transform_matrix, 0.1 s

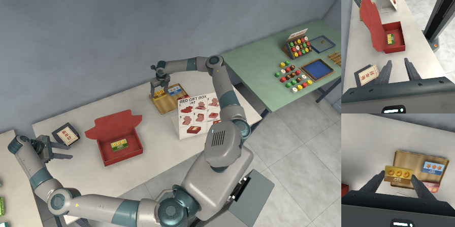R 668 -428 119, 0 0 -100, -31 -95 0, 95. L 704 283 224, -28 -55 -79, -89 46 0, 46. Base. Camera 68 442 1438, 27 -50 -83, -77 -62 12
right matrix: 0.951 -0.310 0.000 0.668 -0.310 -0.951 -0.004 -0.428 0.001 0.004 -1.000 0.119; gripper: 0.095
left matrix: -0.364 -0.888 -0.282 0.704 -0.699 0.460 -0.548 0.283 0.616 -0.002 -0.788 0.224; gripper: 0.046
base: 0.000 0.000 0.000

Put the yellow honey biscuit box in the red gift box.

right matrix: 0.951 -0.310 0.000 0.668 -0.310 -0.951 -0.004 -0.429 0.001 0.004 -1.000 0.119; gripper: 0.094
left matrix: -0.364 -0.888 -0.282 0.704 -0.698 0.461 -0.548 0.283 0.616 -0.002 -0.787 0.224
